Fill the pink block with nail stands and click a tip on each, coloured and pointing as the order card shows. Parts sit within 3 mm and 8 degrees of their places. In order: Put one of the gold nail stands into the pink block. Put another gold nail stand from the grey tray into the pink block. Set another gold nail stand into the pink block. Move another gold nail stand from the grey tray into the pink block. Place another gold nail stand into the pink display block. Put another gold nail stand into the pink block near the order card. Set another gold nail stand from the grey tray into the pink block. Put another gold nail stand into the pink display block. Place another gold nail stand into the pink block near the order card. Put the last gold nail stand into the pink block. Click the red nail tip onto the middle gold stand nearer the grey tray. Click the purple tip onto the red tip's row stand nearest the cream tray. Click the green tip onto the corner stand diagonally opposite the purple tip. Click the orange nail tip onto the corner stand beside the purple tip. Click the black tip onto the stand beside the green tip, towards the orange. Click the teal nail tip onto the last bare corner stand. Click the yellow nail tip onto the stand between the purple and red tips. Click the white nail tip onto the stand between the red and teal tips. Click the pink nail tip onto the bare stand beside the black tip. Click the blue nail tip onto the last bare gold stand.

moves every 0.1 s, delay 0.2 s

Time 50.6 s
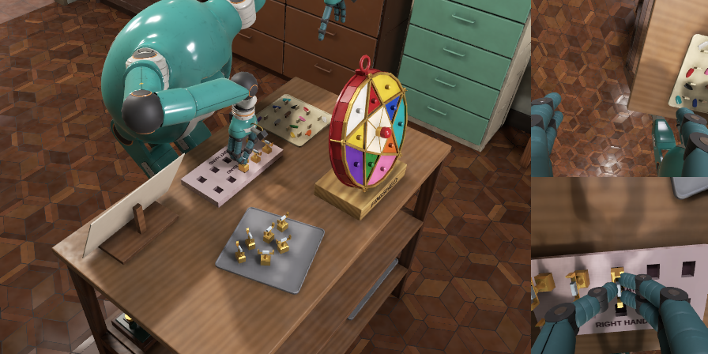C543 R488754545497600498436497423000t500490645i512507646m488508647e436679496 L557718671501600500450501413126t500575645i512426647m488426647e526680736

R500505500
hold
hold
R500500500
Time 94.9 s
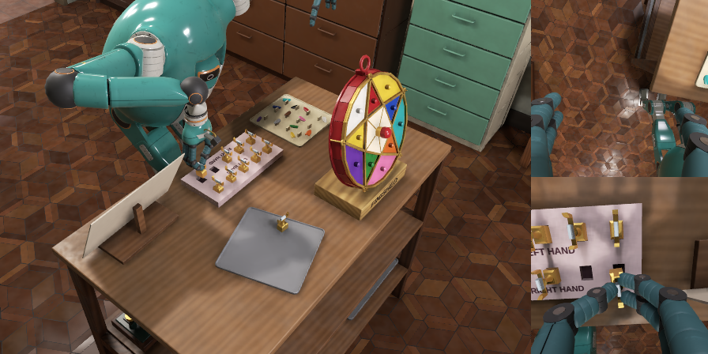C543 R458750534498600498436498423000t500490644i512506646m488508646e386683524 L552718694501600500450501413126t500575645i512426647m488426647e520680759

R500507500
R500506500
R500506500
R500506500
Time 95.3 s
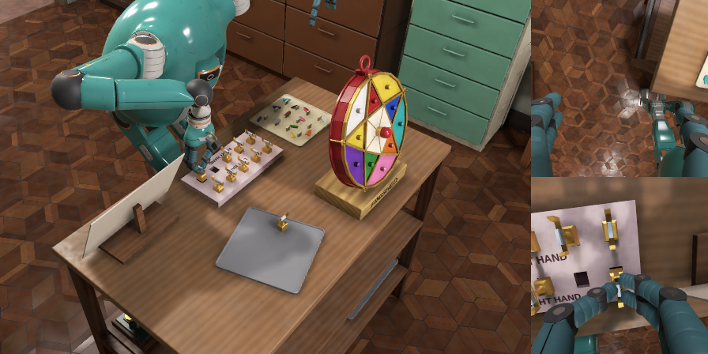C543 R458754534496600496432494427000t500490644i512506646m488508646e388683523 L552718694501600500450501413126t500575645i512426647m488426647e520680759

R500505500
R500503500
hold
hold
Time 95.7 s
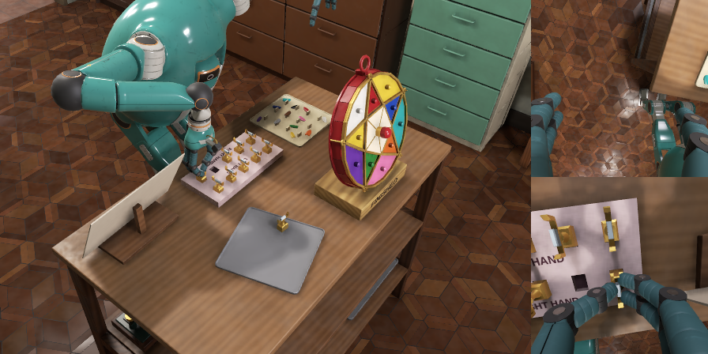C543 R458755534496600496432494427001t500489645i512506646m488508646e389683522 L552718695501600500450500413126t500575645i512426647m488426647e520680759

Rt500503499i500497499m500497499
Rt500499500i500499500m500499500
Rt500498500i500502500m500502500
Rt500497500i500503500m500503500
Rt500497500i500504500m500504500
Rt500494500i500508500m500506500
Rt500493501m500506500
Rt500496501
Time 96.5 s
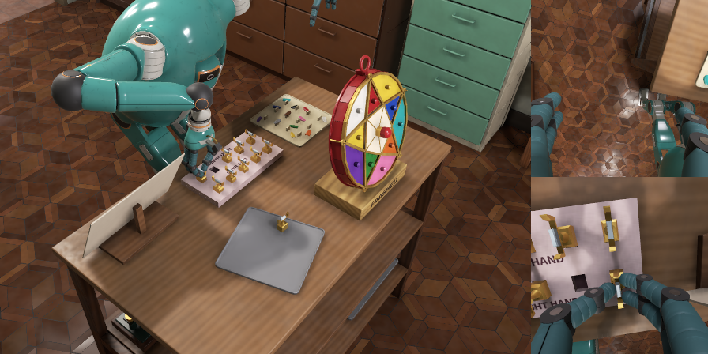C543 R458755534496600496432494427007t500486645i512510647m488511646e389683522 L552718694501600500450501413126t500575645i512426647m488426647e520680759

Rt500500501i500503500
hold
R501495500500501500500
R502488499500504500500
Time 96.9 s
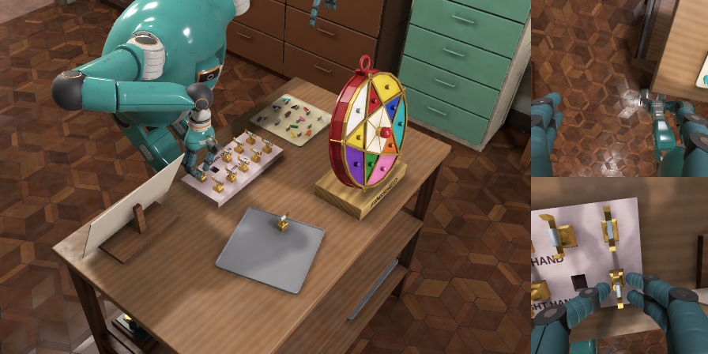C543 R458756534496600496432494427017t500481646i512516646m488516646e389683522 L552718694501600500450501413126t500575645i512426647m488426647e520680759

R508481496500510500500
R518475490500518500500
R531477483501526499500
R543485475501532499500
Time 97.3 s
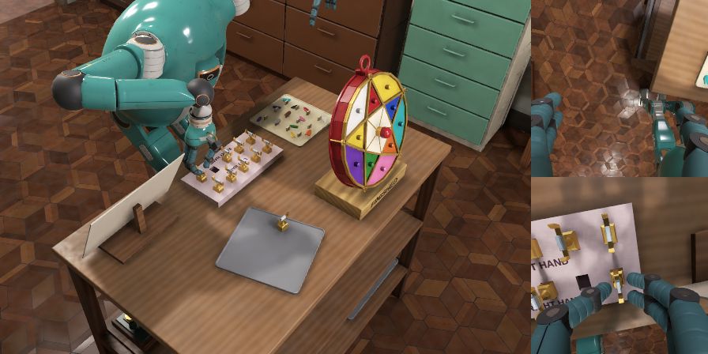C543 R462748532495600496421494439017t500482646i512516646m488516646e392683521 L552718695501600500450501413126t500575645i512426647m488426647e520680759

R550494470501534499500
R551501467500534498500e546503493
R550506466500534498500e545501497
R549508464499534498500e546505499
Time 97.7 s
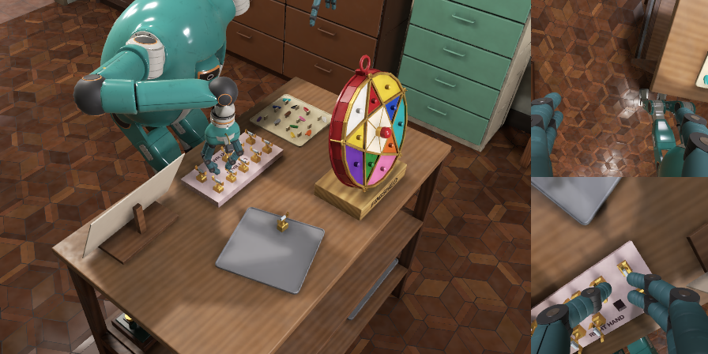C543 R483744519496600500401496484017t500482646i512516646m488516646e410684517 L552718694501600500450501413126t500575645i512426647m488426647e520680759

R548510463499534498500e547509501
R546512462499535498500
R541512464499533498500
R533511469499530499500
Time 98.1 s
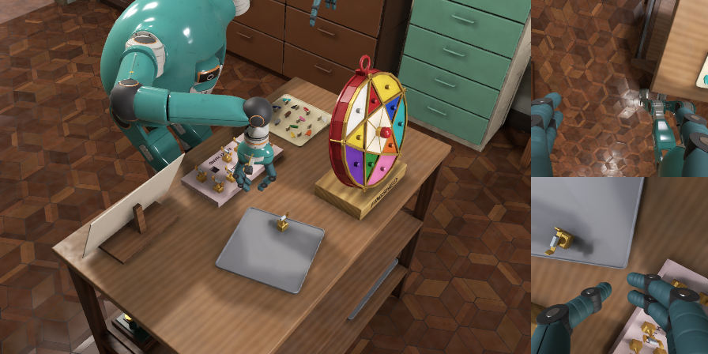C543 R501747505498600502404497529017t500482646i512516646m488516646e431687518 L552718694501600500450501413126t500575645i512426647m488426647e520680759

R523508477498524499500
R513505486498517499500
R505502493499510499500
hold
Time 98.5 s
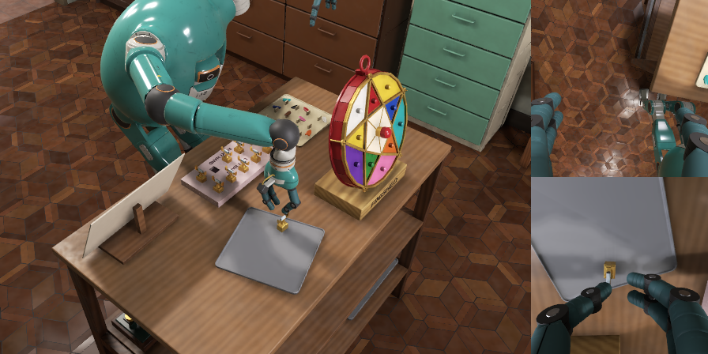C543 R514751493500600501426499567017t500482646i512516646m488516646e445691521 L552718694501600500450501413126t500575645i512426647m488426647e520680759

hold
hold
R500507500499499500500t500505500i500496500m500496500
R501513500t500506500i500495500
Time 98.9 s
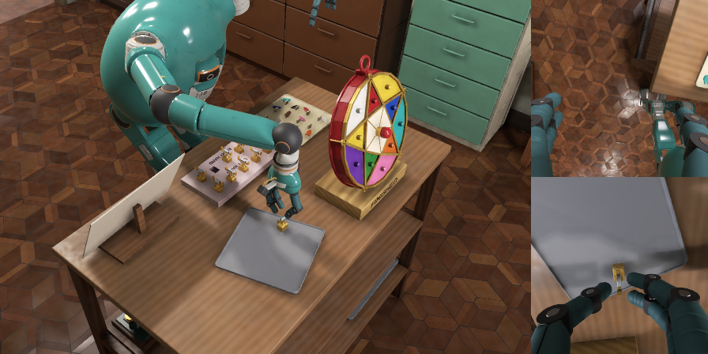C543 R514751492500600500428500570017t500482646i512516646m488516646e445691521 L552718694501600500450501413126t500575645i512426647m488426647e520680759

R500514499500499500500t500506500m500496500
R500511499t500506500i500495500m500495500
R500506500t500506500i500495500
Rt500506500i500495500m500495500
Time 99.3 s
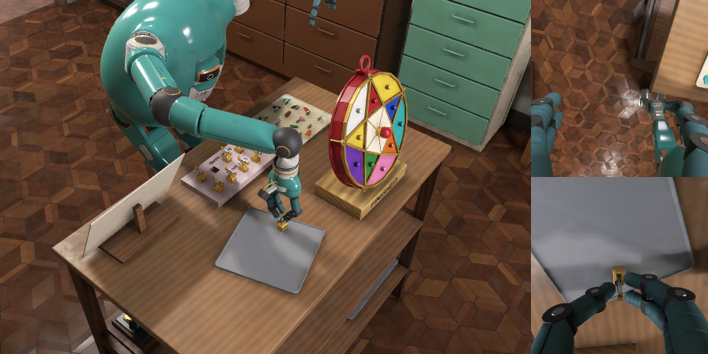C543 R514757492500600500427500569005t500489646i512511647m488512646e445694520 L552718694501600500450501413126t500575645i512426647m488426647e520680759

Rt500502499i500499500m500499500
Rt500505497i500497498m500497498
Rt500508495i500495497m500495497
Rt500510495i500493497m500493497
Rt500508496
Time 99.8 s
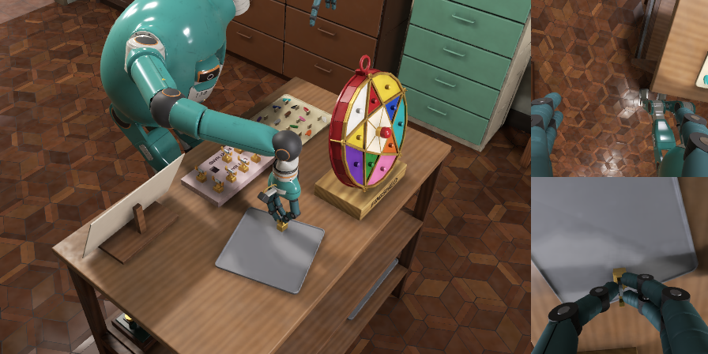C543 R515757492500600500427500569001t500491646i512510647m488510647e445694520 L552718695501600500450501413126t500575645i512426647m488426647e520680759

hold
hold
R500499500500499500500
R497493504500493500500
R492485509500486500500
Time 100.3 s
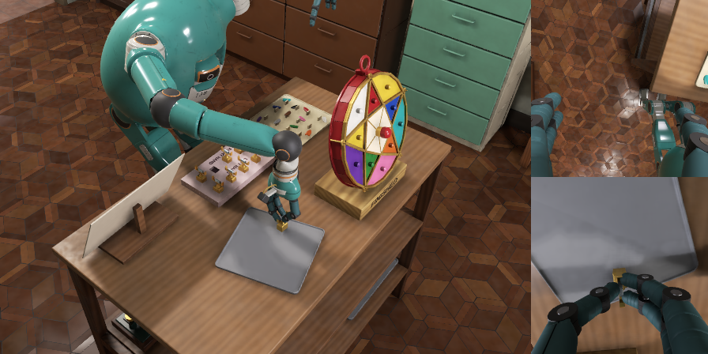C543 R514757492500600500426500567000t500492645i512509646m488510646e445694520 L552718694501600500450501413126t500575645i512426647m488426647e520680759

R482477519500478500500
R472473529500472500500
R465474536500468500500
R461476541500465500500e456484496
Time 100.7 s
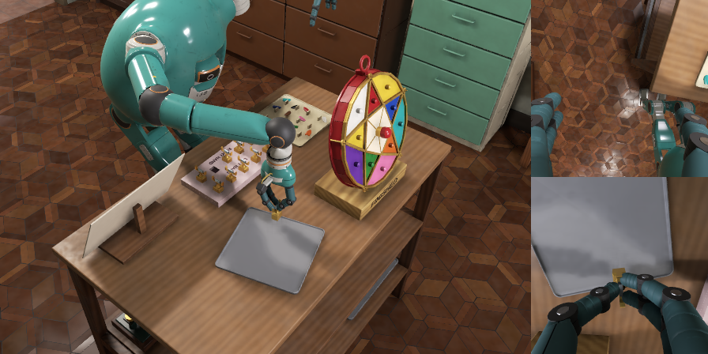C543 R505747502500600500407501537000t500492645i512509646m488510646e434688518 L552718694501600500450500413126t500575645i512426647m488426647e520680759

R458480544500464500500e456486499
R457484546500464501500e458490501
R457488546501464501500e461492503
R457493546501464501500
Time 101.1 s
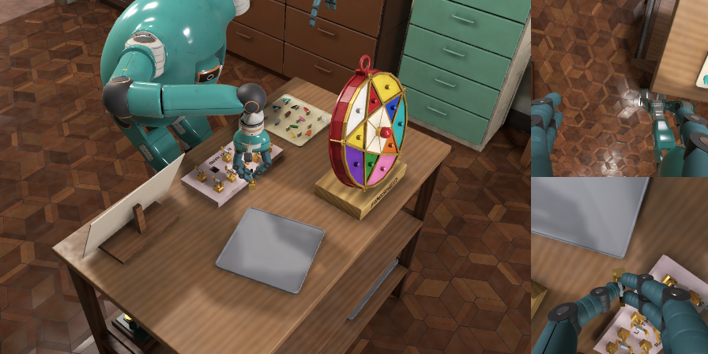C543 R490740519501600499400500490000t500492645i512509646m488510646e415683517 L552718695501600500450500413126t500575645i512426647m488426647e521680759

R457503545501463501500
R461512542500463501500
R471521532501469501500
R481526520501477501500
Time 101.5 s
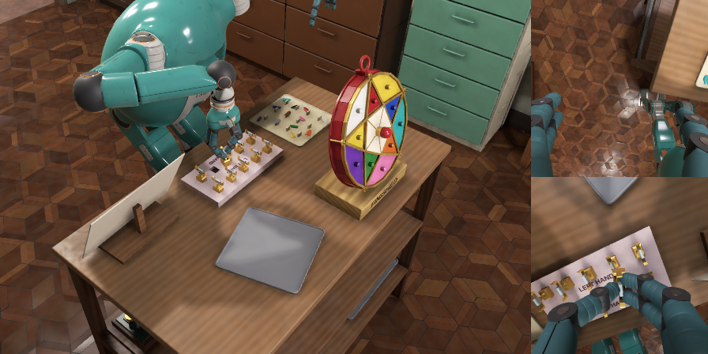C543 R472740539501600499421500439000t500492645i512509646m488510646e399682520 L552718695501600500450500413126t500575645i512426647m488426647e520680759

R491523510501486501500
R497516504501493500500
R500508501
R500502500
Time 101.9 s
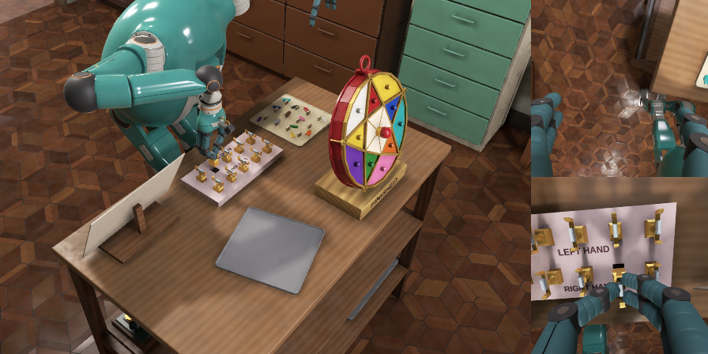C543 R467749545500600500438500422000t500492645i512509646m488510646e396683520 L552718694501600500450501413126t500575645i512426647m488426647e520680759

hold
hold
R501503500498503502500
R502506501497505503500
R501507501
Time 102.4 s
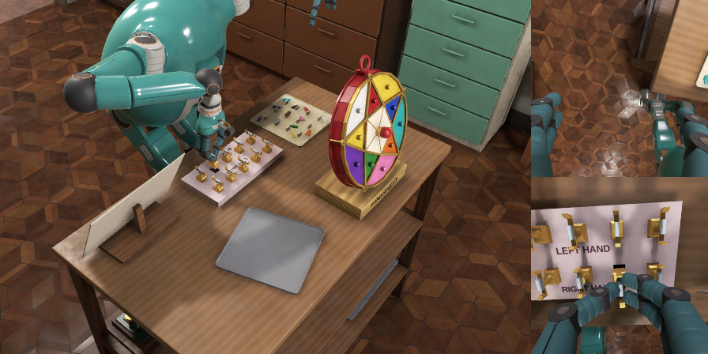C543 R467751545498600498436498424000t500492645i512509646m488510646e397683520 L552718695501600500450501413126t500575645i512426647m488426647e520680759

R500507501
R500506500
R500506500
R500506500
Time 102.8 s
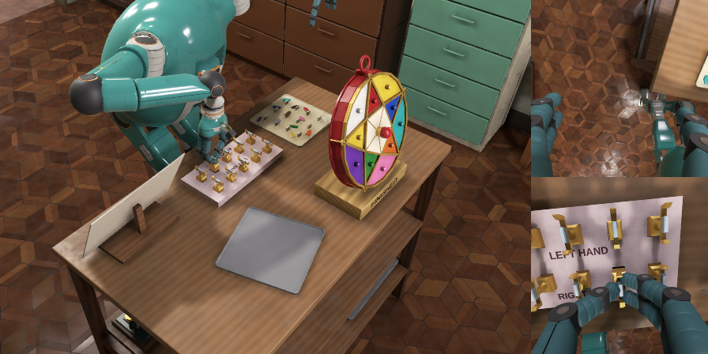C543 R467754545498600498434497425000t500492645i512509646m488510646e400684519 L552718694501600500450501413126t500575645i512426647m488426647e520680759

R500505500
hold
hold
Rt500505498i500495498m500495498
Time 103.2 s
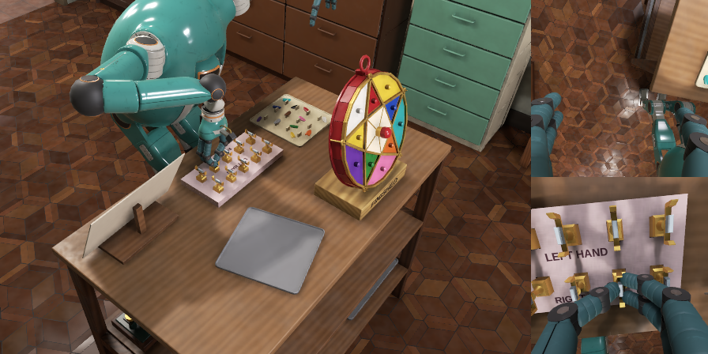C543 R467755545498600498434497425000t500492645i512509646m488510646e400684519 L552718695501600500450500413126t500575645i512426647m488426647e520680759

Rt500502499i500498499m500498499
R500501500t500499500i500501500m500501500
Rt500498500i500502500m500502500
Rt500497500i500504500m500504500
Rt500496500i500505500m500505500
Rt500492500i500505500m500505500
Rt500492500m500503500
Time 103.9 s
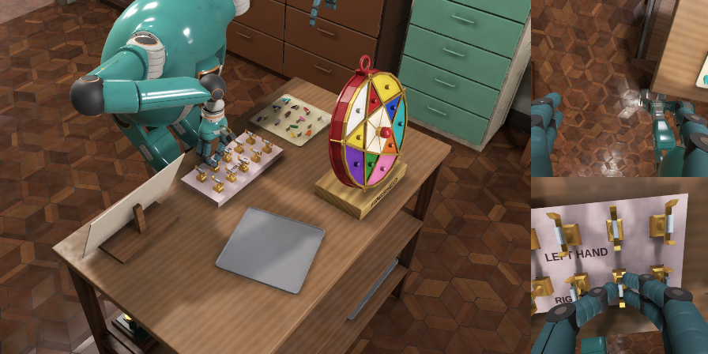C543 R467755545498600498434497425008t500489645i512513646m488514646e400684519 L552718695501600500450501413126t500575645i512426647m488426647e520680759

Rt500496500
hold
R500499500
R500494500
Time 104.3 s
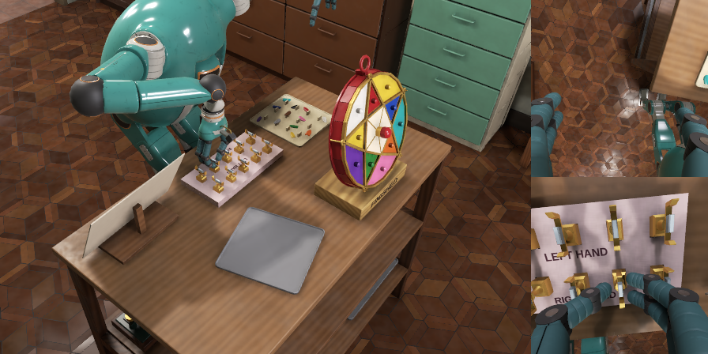C543 R467755545498600498434497425017t500482645i512516646m488517646e400684519 L552718694501600500450501413126t500575645i512426647m488426647e520680759

R500488500
R500481500
R499476500
R500477500
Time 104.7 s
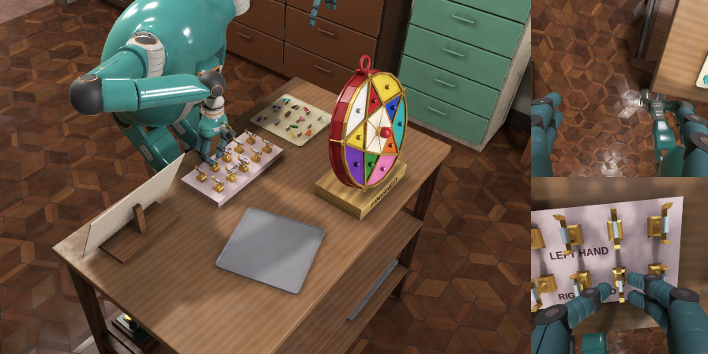C543 R467749545498600498434497425017t500482645i512516646m488517646e399683519 L552718694501600500450501413126t500575645i512426647m488426647e520680759

R500483500
R500491500
hold
hold
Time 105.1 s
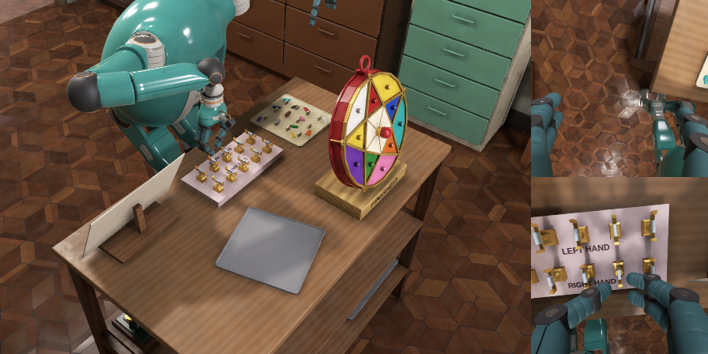C543 R467743545498600498434497425017t500482645i512516646m488517646e398682520 L552718695501600500450501413126t500575645i512426647m488426647e520680759

hold
Rt500497501i500503501m500503501
Rt500484505i500517504m500516504
Rt500466506i500537505m500534505
Rt500452500i500548500m500548500
Rt500462496i500540496m500539496
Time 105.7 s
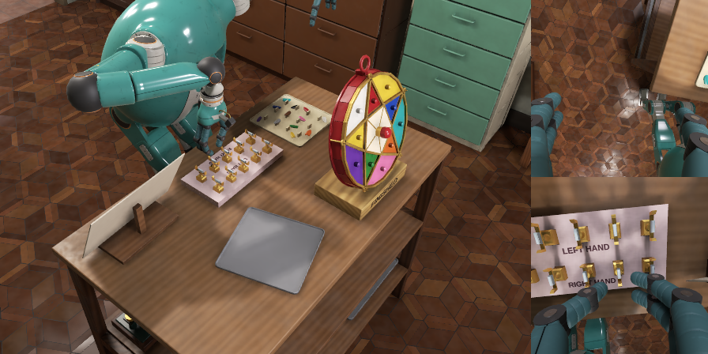C543 R467743545498600498434497425049t500466650i512533651m488532651e398682520 L552718694501600500450501413126t500575645i512426647m488426647e520680759

Rt500474494i500525495m500526495
hold
hold
Rt500499499
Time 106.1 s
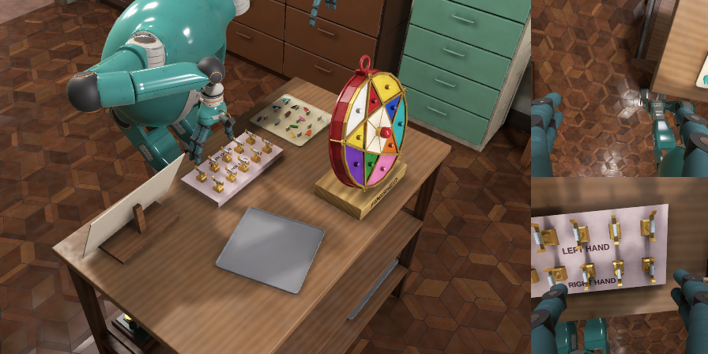C543 R467743545498600498434497425126t500426646i512573647m488573647e398682520 L552718694501600500450501413126t500575645i512426647m488426647e520680759

R500500500500499500500t500508500i500492500m500492500
R501500501500496500500t500512500i500488500m500488500
R502500502500493500500t500512499i500490499m500489499
R504500504500491500500t500509499i500491499m500490499
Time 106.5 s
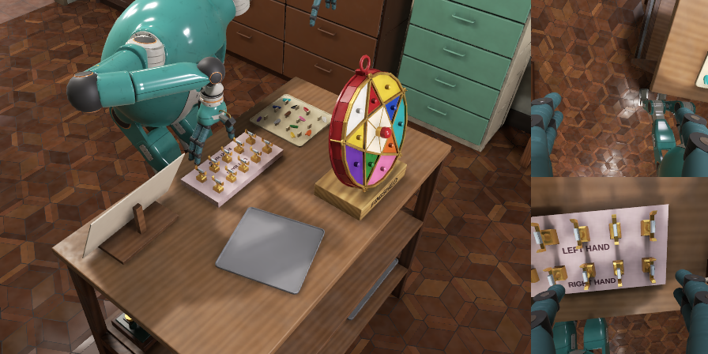C543 R467743545498600498438497422112t500435646i512564648m488564647e399682520 L552718694501600500450501413126t500575645i512426647m488426647e520680759

R506501507500488500500t500506500i500490500m500489500
R509501510500485500500t500505500i500489500m500488500
R512501514500482500500t500505500i500489500m500488500e519497498
R515501517500480500500t500507500i500489498m500488496
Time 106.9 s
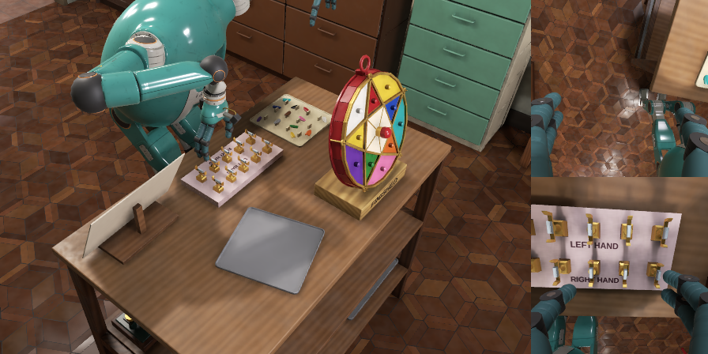C543 R470743548498600497451497413094t500442646i512554647m488553647e403682519 L552718694501600500450501413126t500575645i512426647m488426647e520680759

R517501520500478500500t500508500i500489493m500488490
R519501522500478500500t500508500i500488488m500487485
R520501523501478500500t500509497i500488486m500489488
R521502523501478500500t500509493i500489490m500489493
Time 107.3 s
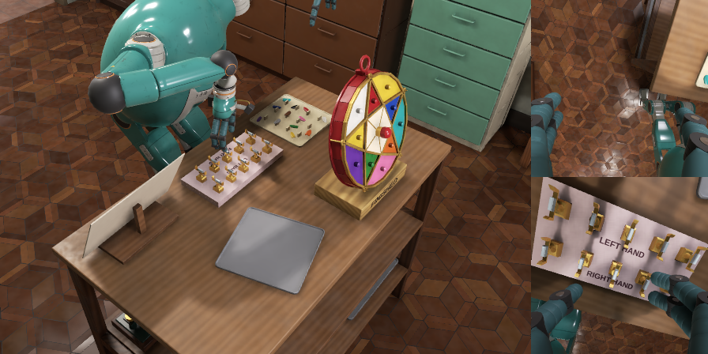C543 R477744556499600497482497402069t500451646i512538640m488535637e415682518 L552718694501600500450501413126t500575645i512426647m488426647e521680759

R521502524500477500500t500509490i500489495m500490498
R521502525500478500500t500512487i500490499m500488500
R522502525501478500500t500511490i500489500m500495500e535500507
R522503524501478500500t500508495i500495500m500495500e534500509
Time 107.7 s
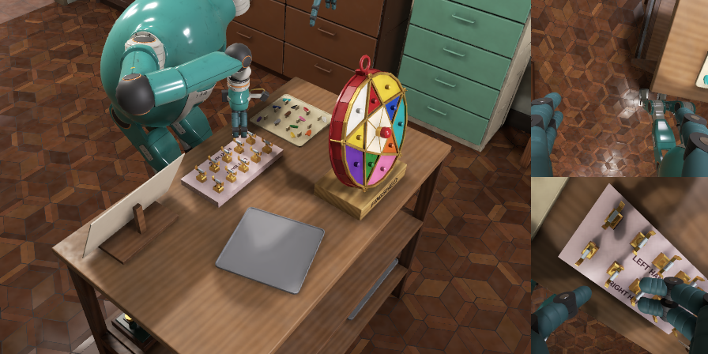C543 R487744567500600497516497401042t500464635i512525631m488523631e431682519 L552718694501600500450501413126t500575645i512426647m488426647e521680759

R522503525501478499500t500506499i500495500m500496500e533502510
R522503526501477499500t500505500e534502513
R522503526500477500500t500506500e534503514
R522503525500478500500t500507500
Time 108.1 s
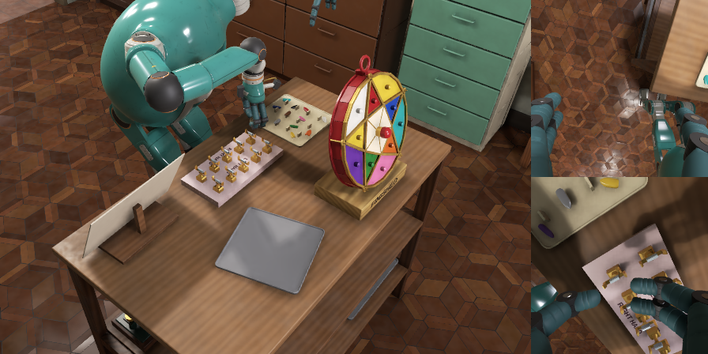C543 R497746578501600498549498413027t500474630i512518631m488517631e446683523 L552718694501600500450501413126t500575645i512426647m488426647e520680759

R523503525500478500500t500506500
R523504525501478500500t500502500
R522505526501478500500t500503498i500497499m500497499
R522505526500478500500t500502500i500499500m500500499
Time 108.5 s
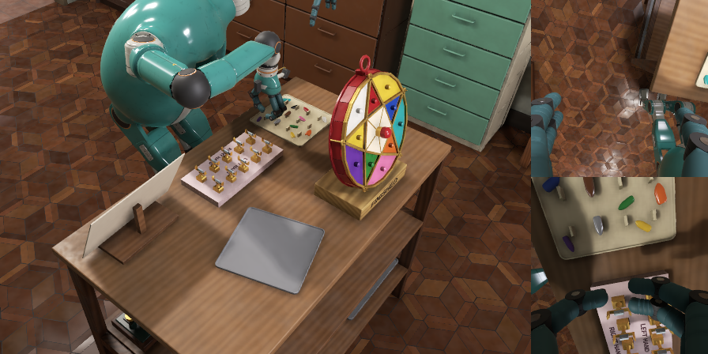C543 R508748590500600499578499437019t500480630i512517631m488516631e461686530 L552718695501600500450501413126t500575645i512426647m488426647e521680759

R522504525500478499500t500502500i500501500m500501500
R522505525501478500500i500501500e523504521
R522506525501478500500
R522506525500477500500
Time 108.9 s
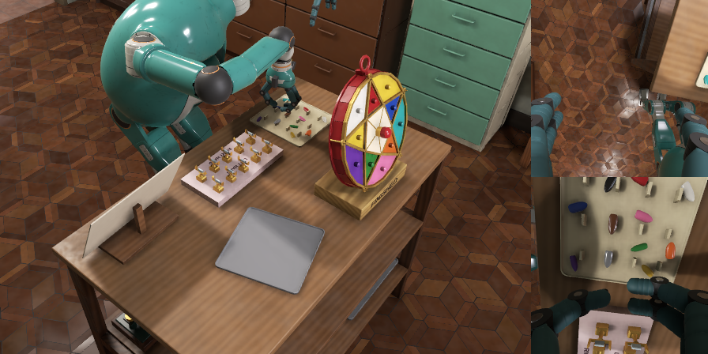C543 R517750600500600500593499463017t500482629i512516631m488516630e473688539 L552718694501600500450501413126t500575645i512426647m488426647e521680759

R521507524500477500500
R521507523500478499500
R520508523500478500500
R519509522500478500500
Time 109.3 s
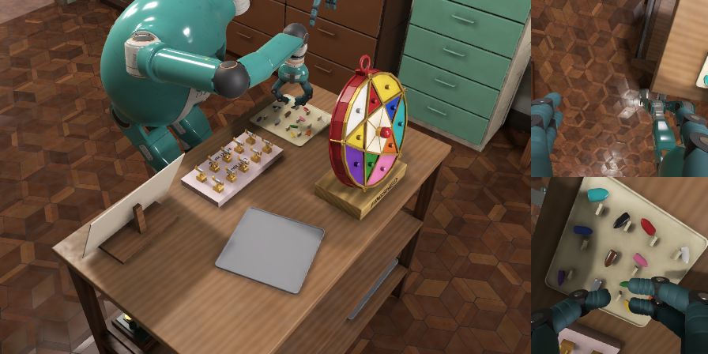C543 R527753611500600500600500496017t500482630i512516630m488517631e482691550 L552718695501600500450501413126t500575645i512426647m488426647e520680759

R518510521500478500500
R516511519500479500500
R513512515501481500500
R510512511501484499500
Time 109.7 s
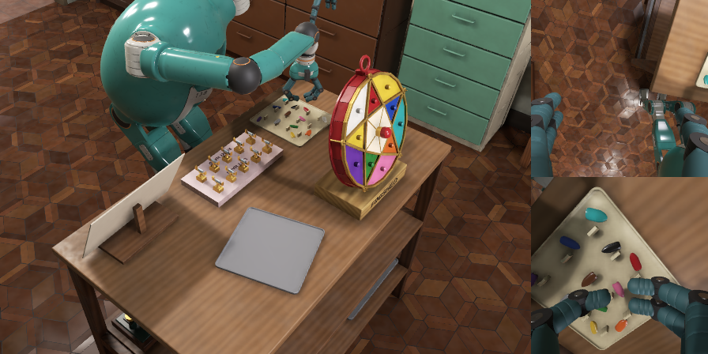C543 R535757620500600500596501529017t500482629i512516630m488517631e489695561 L552718695501600500450501413126t500575645i512426647m488426647e520680759

R508511508500486499500
R505509506500489500500
R503507504500492500500
R501506502500495500500
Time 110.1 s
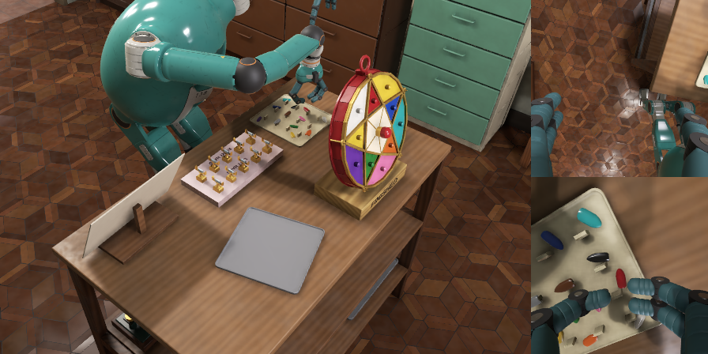C543 R538762624500600500586500550017t500482630i512516630m488517631e492699565 L552718695501600500450501413126t500575645i512426647m488426647e520680759

R500504500500497500500
hold
hold
R500500500
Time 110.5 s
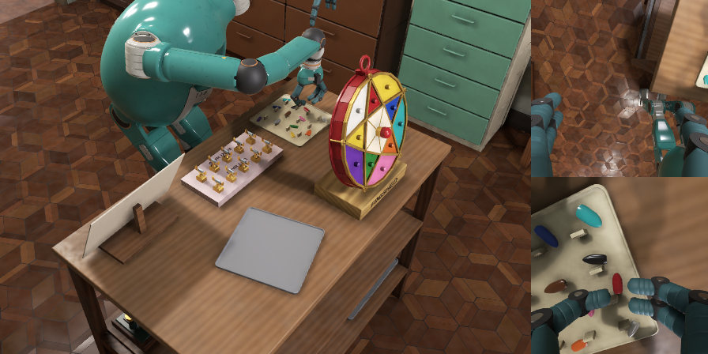C543 R538763624500600500584500554017t500482629i512516630m488517631e492700566 L552718694501600500450501413126t500575645i512426647m488426647e520680759

hold
R500502500
R499506499500498500500
R499509498500497500500
R500509498
R500509500
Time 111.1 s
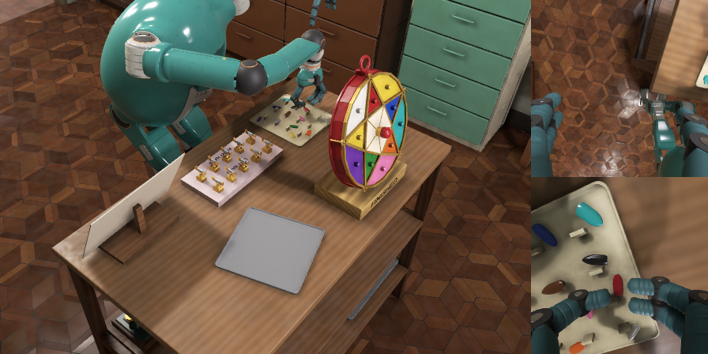C543 R538766624500600500583500556017t500482630i512516630m488517631e492701565 L552718694501600500450501413126t500575645i512426647m488426647e520680759

R500508501
R500506500
hold
R500502500
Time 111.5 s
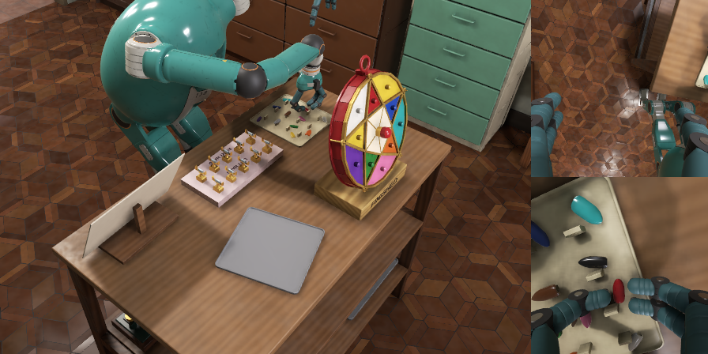C543 R538769624500600500583500556017t500482630i512516630m488517631e492703565 L552718695501600500450501413126t500575645i512426647m488426647e520680759

hold
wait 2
Rt500505500i500495500m500495500
hold
Rt500505500i500495500m500495500
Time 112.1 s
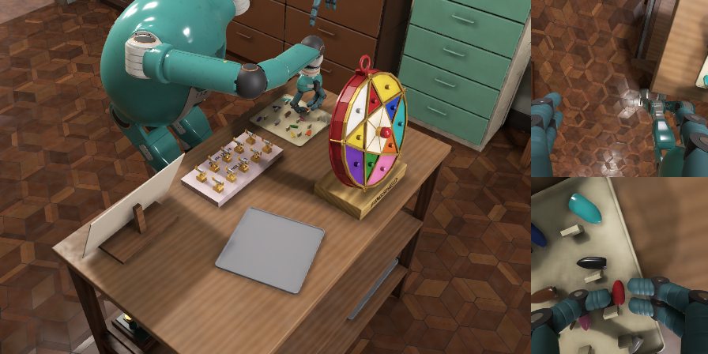C543 R538770624500600500583500556015t500484629i512515630m488516631e492703565 L552718694501600500450501413126t500575645i512426647m488426647e520680759

Rt500504500i500495500m500495500
Rt500503500i500495500m500495500
Rt500500499i500499499m500499499
Rt500502498i500498498m500498498
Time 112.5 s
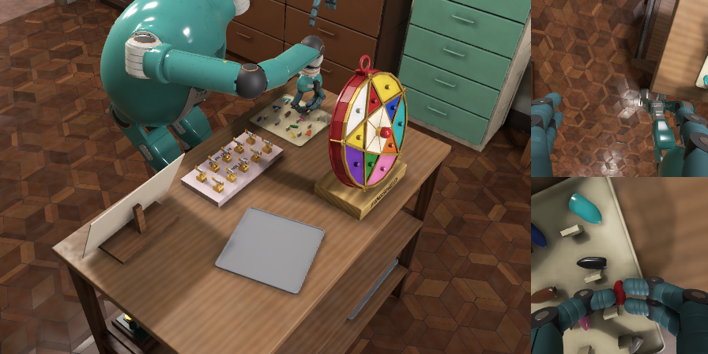C543 R538769624500600500583500556007t500487630i512511631m488512631e492703565 L552718694501600500450501413126t500575645i512426647m488426647e520680759

Rt500502497
R500501500t500504498i500497499m500496499
R500501500
R500502500
